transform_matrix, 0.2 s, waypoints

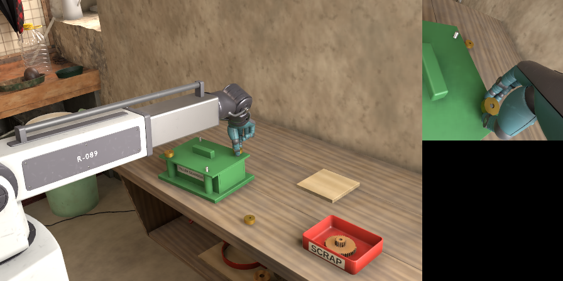R 804 -27 101, 0 0 -100, 87 49 0, 20, tips 12 29 121, 23 63 123, 7 65 123, -8 30 74, -17 31 65. Base. Camera -258 -791 743, 70 57 -42, 60 -80 -7
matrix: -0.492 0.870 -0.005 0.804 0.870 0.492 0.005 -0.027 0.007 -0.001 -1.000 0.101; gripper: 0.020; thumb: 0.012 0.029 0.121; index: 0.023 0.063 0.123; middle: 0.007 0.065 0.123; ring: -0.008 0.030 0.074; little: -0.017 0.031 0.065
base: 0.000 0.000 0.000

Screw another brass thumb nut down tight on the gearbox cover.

matrix: -0.061 0.998 -0.001 0.805 0.998 0.061 0.006 -0.027 0.006 -0.001 -1.000 0.101; gripper: 0.006; thumb: 0.020 0.055 0.110; index: 0.021 0.048 0.119; middle: 0.005 0.048 0.116; ring: -0.008 0.029 0.070; little: -0.016 0.030 0.061
